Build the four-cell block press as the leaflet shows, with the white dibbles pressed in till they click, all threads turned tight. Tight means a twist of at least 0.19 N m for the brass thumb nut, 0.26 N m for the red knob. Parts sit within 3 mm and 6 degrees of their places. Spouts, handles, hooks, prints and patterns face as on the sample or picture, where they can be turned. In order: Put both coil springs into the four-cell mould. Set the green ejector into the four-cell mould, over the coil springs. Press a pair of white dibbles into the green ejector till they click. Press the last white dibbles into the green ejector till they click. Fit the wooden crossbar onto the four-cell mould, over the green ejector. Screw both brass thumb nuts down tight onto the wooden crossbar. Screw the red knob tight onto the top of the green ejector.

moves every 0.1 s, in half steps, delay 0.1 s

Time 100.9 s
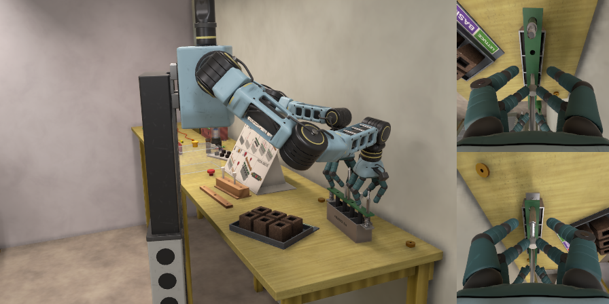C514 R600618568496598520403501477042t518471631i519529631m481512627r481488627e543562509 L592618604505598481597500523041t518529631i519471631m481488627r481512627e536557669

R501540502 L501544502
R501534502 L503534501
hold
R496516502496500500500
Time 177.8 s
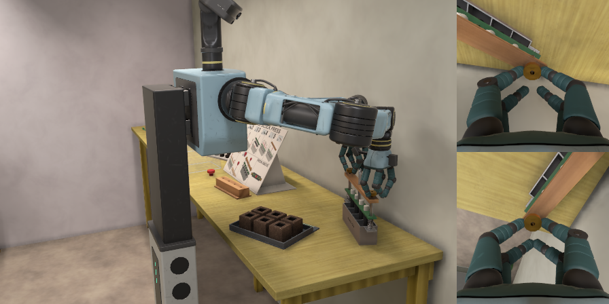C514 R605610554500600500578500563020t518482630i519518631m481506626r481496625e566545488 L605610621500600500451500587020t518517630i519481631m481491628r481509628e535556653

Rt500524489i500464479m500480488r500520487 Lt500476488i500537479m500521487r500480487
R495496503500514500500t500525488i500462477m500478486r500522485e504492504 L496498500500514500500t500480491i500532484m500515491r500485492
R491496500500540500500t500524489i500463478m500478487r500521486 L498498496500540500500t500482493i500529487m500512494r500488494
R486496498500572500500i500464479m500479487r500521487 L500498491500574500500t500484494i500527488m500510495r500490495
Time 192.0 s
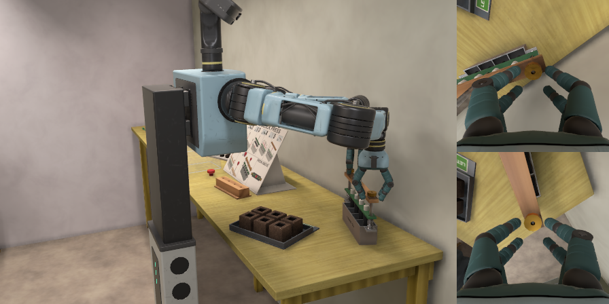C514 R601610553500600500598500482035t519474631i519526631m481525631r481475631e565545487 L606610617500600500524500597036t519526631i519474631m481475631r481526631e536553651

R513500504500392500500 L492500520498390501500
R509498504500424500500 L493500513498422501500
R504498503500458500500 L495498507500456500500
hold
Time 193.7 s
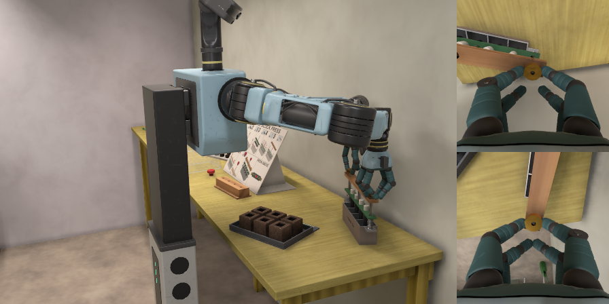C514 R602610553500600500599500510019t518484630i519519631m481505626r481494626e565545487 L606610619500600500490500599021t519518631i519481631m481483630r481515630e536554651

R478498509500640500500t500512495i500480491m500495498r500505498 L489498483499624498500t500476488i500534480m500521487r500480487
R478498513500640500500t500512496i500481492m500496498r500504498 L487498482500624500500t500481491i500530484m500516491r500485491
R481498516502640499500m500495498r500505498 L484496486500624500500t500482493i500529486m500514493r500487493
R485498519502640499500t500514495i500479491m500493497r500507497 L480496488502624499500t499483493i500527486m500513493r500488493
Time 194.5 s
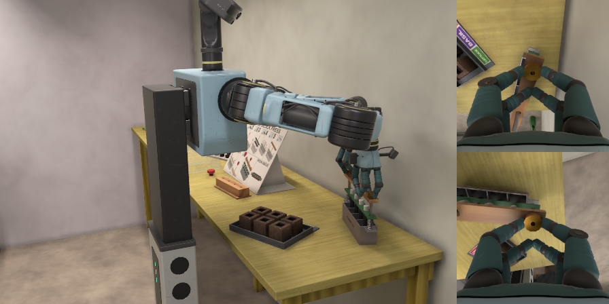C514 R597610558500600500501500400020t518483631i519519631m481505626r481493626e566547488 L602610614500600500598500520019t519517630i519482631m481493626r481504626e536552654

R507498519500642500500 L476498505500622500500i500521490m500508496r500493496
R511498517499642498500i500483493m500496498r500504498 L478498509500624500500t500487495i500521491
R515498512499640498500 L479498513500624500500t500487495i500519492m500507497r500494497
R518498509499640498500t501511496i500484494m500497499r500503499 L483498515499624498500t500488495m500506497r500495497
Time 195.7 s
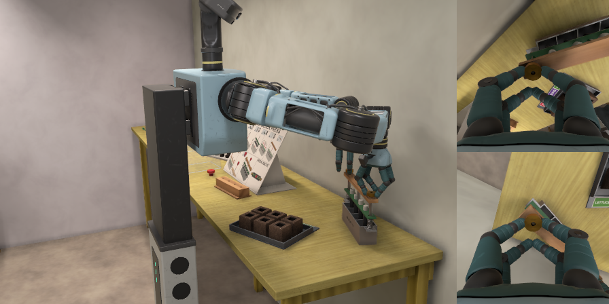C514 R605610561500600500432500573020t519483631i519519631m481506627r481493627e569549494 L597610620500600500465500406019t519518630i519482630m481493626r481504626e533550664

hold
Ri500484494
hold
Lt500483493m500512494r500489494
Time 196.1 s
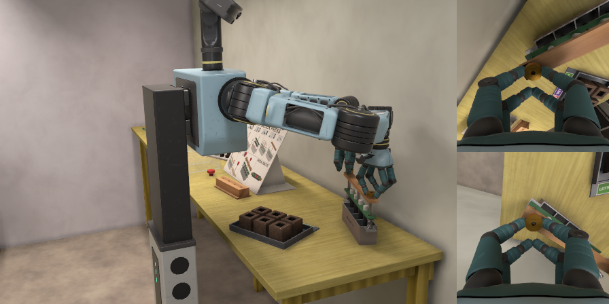C514 R605610560500600500442500581020t519483630i519520631m481506627r481493627e569549494 L597610620499600500454499411019t518518630i519482630m481493626r481504626e533550664

R496496500499504498500t500517492i500471486m500486492r500514492 L497496504499504498500t500474487i500536478m500523485r500478485
R496496500499510498500t500527485i500458472m500473480r500527480 L498496505501514497500t500469483i500542470m500529478r500472478
R497496499500518500500t500530483i500455468m500471477r500530477 L500496509501530497500t500468482i500544469m500530477r500470476
R499496498500526500500t499531482i500454466m500470476r500530476 L501496511501548497500i500543468m500530476
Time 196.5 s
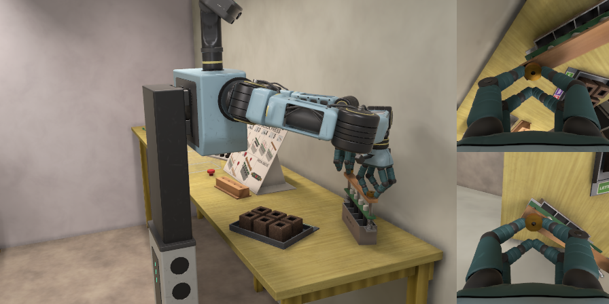C514 R605610560500600500443500582019t519484630i519519631m481505626r481494626e569549493 L597610621500600500452500412018t518517630i519483630m481494626r481504626e533550664

R498496496500534500500 L504496512500560500500
R498498496500536500500 L504496512500566500500
R497498495500538500500 L505496511500566500500
R499498494500538500500 L504496509499566498500
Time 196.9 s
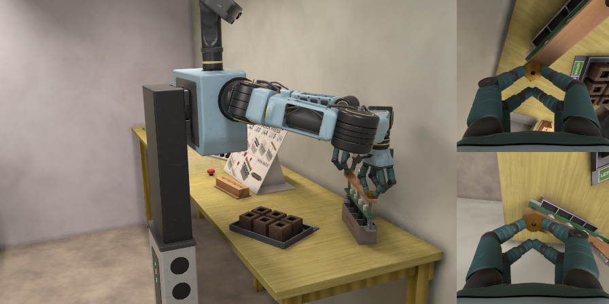C514 R606610560500600500459500591018t518485630i519519631m481504626r481495626e568550493 L598610622500600500426500432018t519517630i519483630m481494626r481504626e533549664

R499496494499538498500 L506496508499568498500
R497496495499538498500 L506496508501568497500
R497496495500538500500 L507496505502568499500
R497496495500538500500 L507496505502568499500
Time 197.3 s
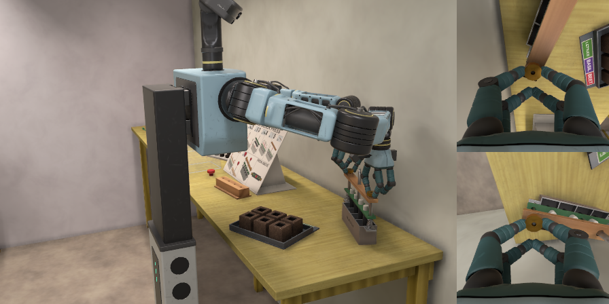C514 R606610559501600500481500598018t518485630i519519631m481504626r481495626e568550492 L600610623500600500406500467018t519517630i519483630m481494626r481504626e534549663

R497496495498538501500 L508496503500568500500
R497496495498538501500 L508496503500568500500
R497496495500534500500 L508496503500560500500
R496496496500528500500 L505496502499550498500
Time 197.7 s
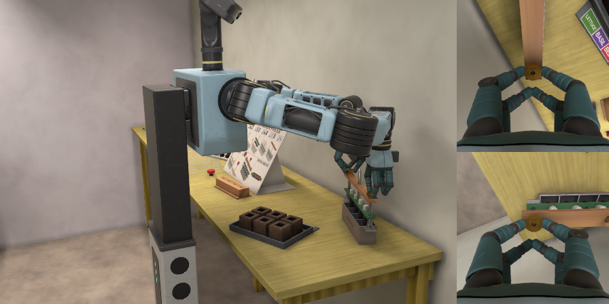C514 R606610558500600500504500600018t518485630i519519631m481504626r481495626e567550492 L602610623500600500400500507018t519517630i519483630m481494626r481504626e535548661

R496496497500518500500 L503496501499534498500
R495496498500510500500t501530483 L499496503499520498500
R496496500
hold
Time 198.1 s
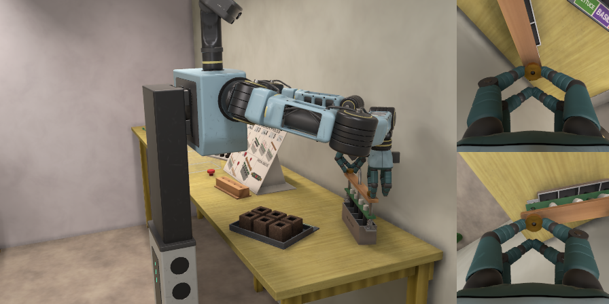C514 R606610557500600500517500599018t518485630i519519631m481504626r481495626e567550491 L603610623500600500405501531018t519517630i519483630m481494626r481504626e535548660

hold
R497496499498498501500t500523489i499462477m500477484r500524484 L496496502501498502500t500475487i499536478m500524483r500476483
Rt500508497i500485495m500491496r500509496 Lt500491497i500514495m500509495r500491495
Rt500499500i500501500m500501500r500499500 Lt500501500i500499500m500499500r500501500
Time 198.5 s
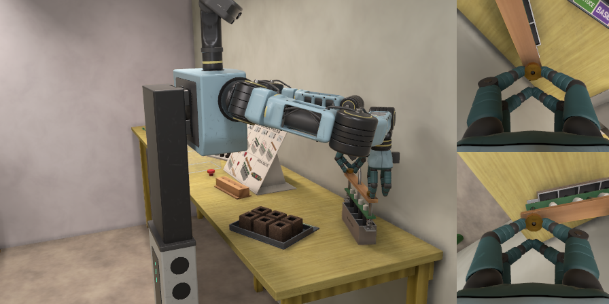C514 R606610557500600500518500598018t519485630i519519631m481504626r481495626e567550491 L603610623500600500405500532018t519517630i519483630m481494626r481504626e535547660

R496496502498494501500t500497500i500503500m500503500r500497500 L495496503500494500500t500503500i500497500m500497500r500503500
R496498506498472501500t500495500i500504500m500504500r500496500 L492498502500474500500t500505500i500496500m500496500r500505500
R496498511500444500500t500491500i500506499m500513502r500488502 L488498504500446500500t500508501i500493500m500488503r500514503
R496498515500408500500t500493501i500506500m500515504r500486504 L483498502500412500500t500507501i500495500m500486504r500515504
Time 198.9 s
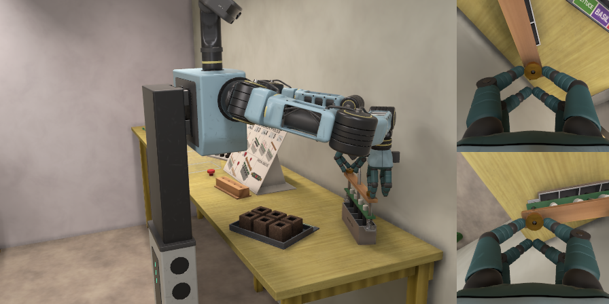C514 R606610557500600499513501599025t519481630i519523631m481507626r481491627e567550492 L602610623500600500404500528025t519521630i519479631m481491626r481507626e535547660

R494498519500380500500i500501500m500514504r500487504 L478498500500386500500t500503501m500487504r500514504
R488496522500362500500m500509502r500491502e513490516 L476496496501370497500r500509502
R484496522500356500500m500506501r500495501 L476496492500364500500t500499500m500495501
R479496517500354500500 L478496488500362500500
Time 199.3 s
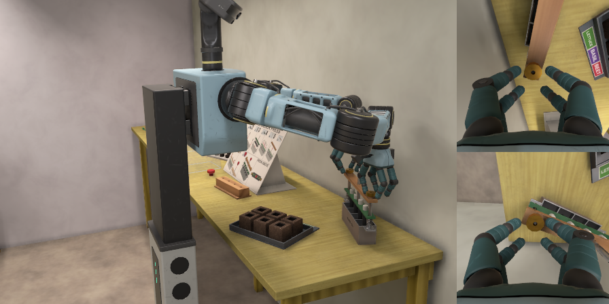C514 R606610560500600500451500587036t519475631i519526631m481522630r481477630e568550493 L600610623500600500405500468035t519526631i519474631m481477631r481522630e534548663

R478498513500354500500 L481498485500362500500r500502500
R475498508500354500500 L487498482500362500500
R475498504498354501500r500499500 L490498480499362498500e503518487
R474496497498352501500 L494498479499362498500e504518482
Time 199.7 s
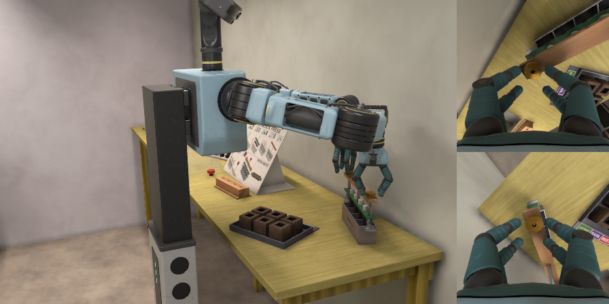C514 R602610562500600500402500519035t519474631i519526631m481525631r481475631e569549494 L597610621500600500459500409035t519526631i519474631m481475631r481525631e534549663

R474496493499352503500 L496500479500360500500
R477498489501354502500 L502500481500360500500
R481500485501354502500 L507498483500362500500
R486500480501354502500 L512498483502362499500
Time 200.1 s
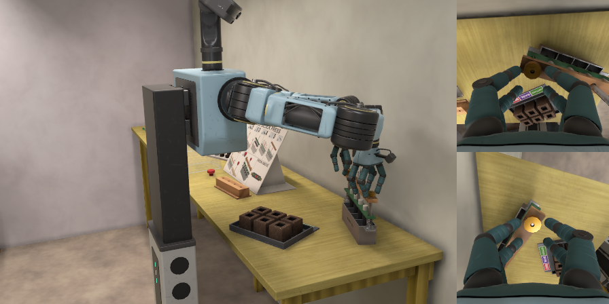C514 R598609561500600499423500436035t519474631i519526631m481525631r481474631e568548492 L597610617500600500540500408035t519526631i519474631m481475631r481525631e534552661

R489498479500354500500 L513498487502362499500
R494498479500354500500 L516500492501362497500
R498498479500354500500e492490488 L518498495499362498500
R504498480498354501500e496488491 L518498500499362498500
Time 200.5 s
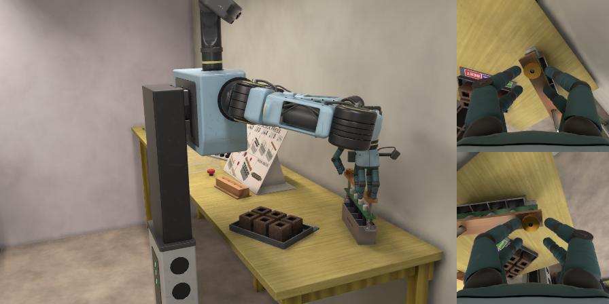C514 R597609558500600500500500400035t519474631i519526631m481525631r481474631e566547488 L600610614500600501595501467035t519526631i519474631m481475631r481526631e535552656

R509498482498354501500e496490493 L518500504500362500500
R514498484500352500500e498492496 L516500510500362500500
R516500487501352502500 L515500512500362500500
R519500493501354502500 L512500519501362497500
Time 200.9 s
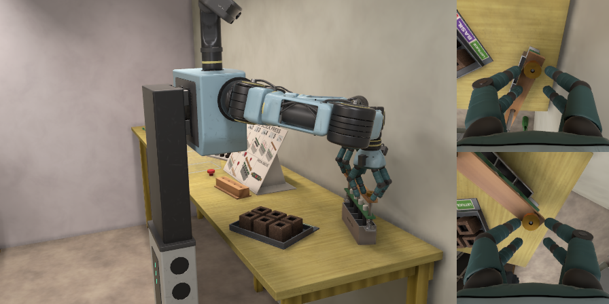C514 R599609554500600499577499436035t519474631i519526631m481525631r481474631e565545487 L604610614499600500588501547035t519526631i519474631m481475631r481526631e536552651

R519500497500354500500 L508500521501362497500
R520498504500354500500 L505498522502362499500
R519498506500356500500 L500498522500366500500
R516498510500374500500 L496498520500382500500
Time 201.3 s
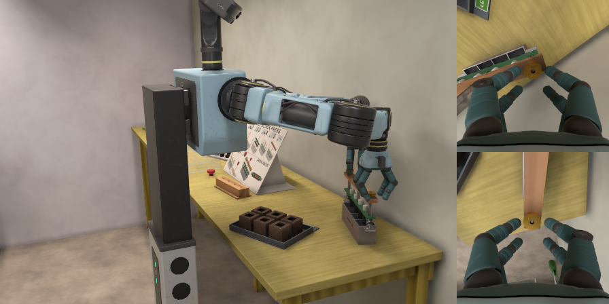C514 R602610553500600500598500518035t519474631i519526631m481525631r481474631e565545487 L606610618500600501525499597035t519526631i519474631m481475631r481526631e536553650

R512500510500400500500 L495500516499406498500
R505500506500438500500 L495500512499442498500
L494500505500472500500
R496498502
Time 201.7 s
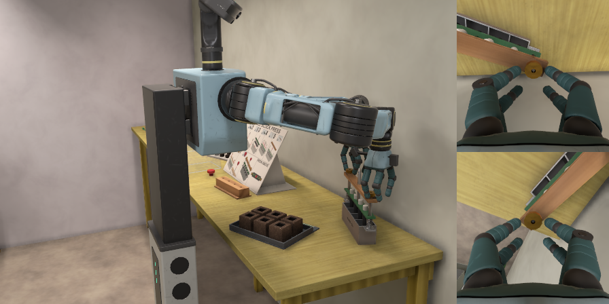C514 R605610554500600500569500573035t519474631i519526631m481525631r481474631e566545489 L606610620500600500466500594035t519526631i519474631m481475631r481526631e536554652

R496498502 L496498500
hold
hold
R495498503 L495498503499502498500
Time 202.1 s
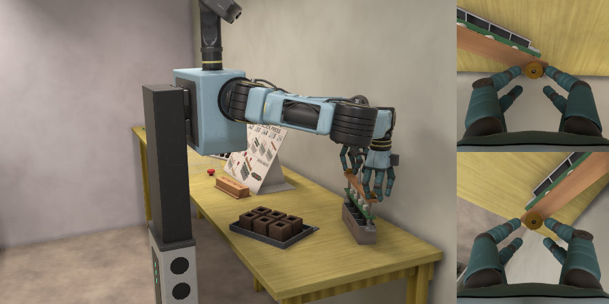C514 R605610554500600500566500575035t519474631i519526631m481525631r481474631e566545489 L606610620500600500462499592035t519526631i519474631m481475631r481526631e536554652

R491498504 L492498502
R491498504499500498500 L492498502499502498500
hold
hold
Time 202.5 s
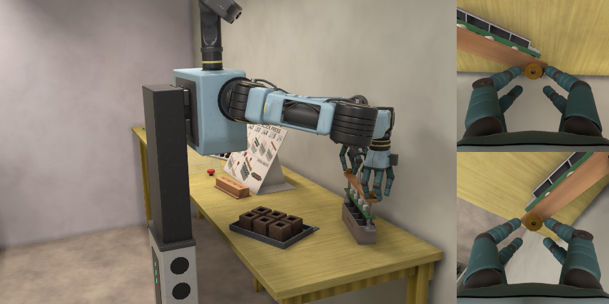C514 R604610555500600500566500575035t519474631i519526631m481525631r481474631e566545489 L605610620500600500463500593035t519526631i519474631m481475631r481526631e535554653

hold
Rt500505500i500495500m500496500r500504500 Lt500495500i500505500m500505500r500496501
R498498501501502502500
Rt500505500i500495500r500504500 L496500502498500501500t500495500r500496500
Rt500505500i500495500m500496500r500504500 Lt500495500i500504500m500505500r500495500
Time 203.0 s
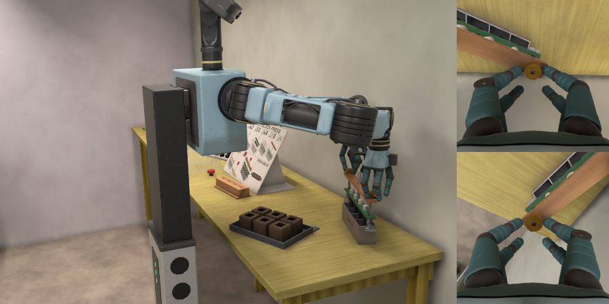C514 R604610555500600500566500575028t519478631i519523631m481523631r481477631e566545489 L605610620500600500463500593029t519522631i519477631m481478631r481523631e535554654

Ri500499500r500504500 Lt500496500i500504500m500504500r500495500
Ri500501500m500496500r500504500 Lt500494498i500509498m500509498r500491498
Rt500501500i500498499m500500501r500501500 Lt500482492i500527488m500526488r500474488
Rt500513495i500478492m500483493r500517493 Lt500472484i500540475m500537475r500462475
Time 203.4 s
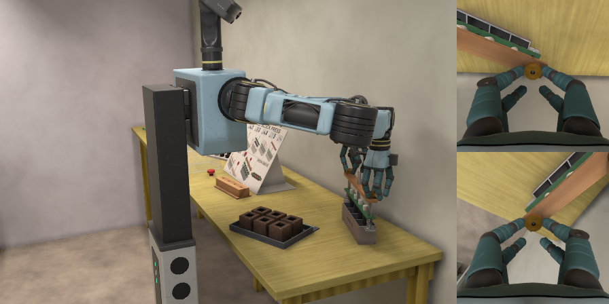C514 R604610555499600500566500575024t519482631i519522631m481519631r481481631e567545489 L605610621500600499463501593022t519519631i519480631m481483631r481517631e535554653

Rt500524488i500462480m500467482r500533482 Lt500476488i500535480m500526483r500474483
Rt500528484i500458473m500463475r500536476 Lt500481492i500529485m500514492r500485492
R496498500501506497500t500529482i500456469m500472479r500527479 L497496499502506499500t500474486i500539474m500523483r500476483
R495498498501518497500t500529483i500455468m500472479r500527479 L496496497502518499500t500471483i500543469m500527479r500472478
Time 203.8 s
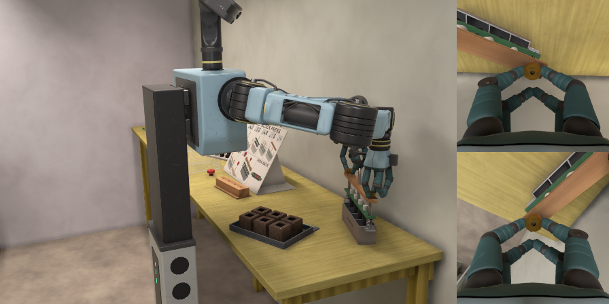C514 R604610555499600500566500575018t519484630i519519631m481505625r481495625e566545489 L605610621500600499463501593019t519517630i519482631m481495626r481506626e535554653

R492498497501534497500i500455467 L497496495502534499500t500468482i500545467m500530477r500469476
R491498496500552500500r500528479e498496496 L496496493500550500500
R488498495500564500500e498494496 L497496490500562500500
R487498496500572500500 L496498488500568500500m500530476
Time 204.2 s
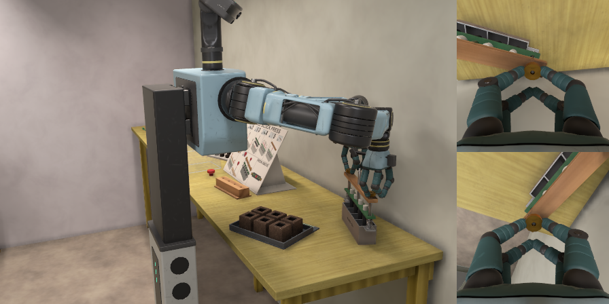C514 R604610554501600500581499558018t518485630i519519631m481505625r481495625e566544488 L606610620500600500484500599018t519516630i519482630m481496626r481505626e536553652

R485498496500574500500 L496498488500568500500
R485498496500574500500 L494496487500568500500
R486498498500574500500 L492496488500570500500
R486498498501574502500 L492496488500570500500
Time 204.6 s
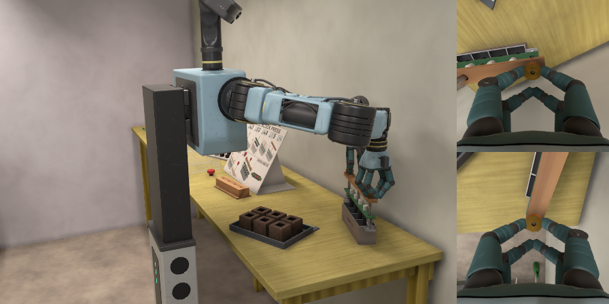C514 R602610554501600500597499524018t518485630i519519631m481505625r481496625e565544487 L606610618500600500520500598018t519516630i519482630m481496626r481505626e536553651

R487498500501574502500 L490498489500570500500
R486498503500574500500 L490498489500568500500
R484498504500572500500 L489498492502568499500
R485498505500572500500 L487498493502570499500
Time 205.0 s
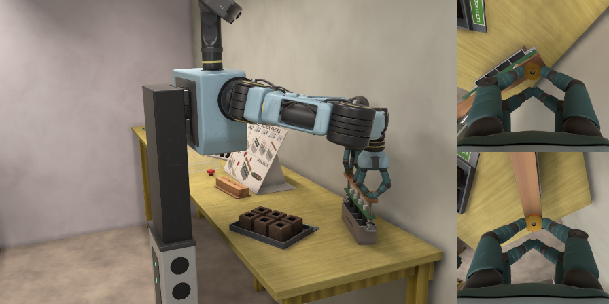C514 R600610554500600500598500480018t518485630i519519631m481505625r481496625e564545486 L605610616500600500558500581018t519516630i519482630m481496626r481505626e536552651

R487498505502574499500 L487498493500570500500
R487498506502574499500 L486498494500570500500e497506504
R487498506500574500500 L486498494500568500500
R488498508500574500500e505500506 L485498496500568500500
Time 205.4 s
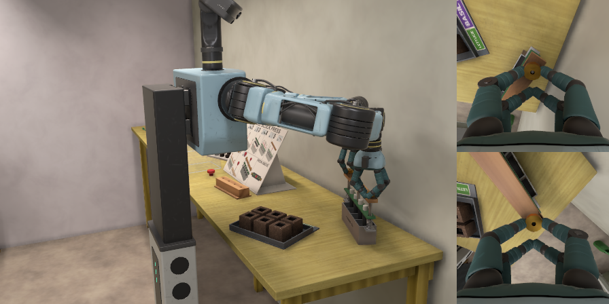C514 R598610555501600500580499440018t518484630i519519631m481505625r481496625e564546486 L603610615500600500586500550018t519516630i519482630m481496626r481505626e536552652

R489498510500574500500e506498508 L486498498500570500500
R491496509500574500500e506500508 L484496499500570500500
R491496509502574499500e506500508 L484496499500570500500
R492498511502574499500 L485496501500568500500
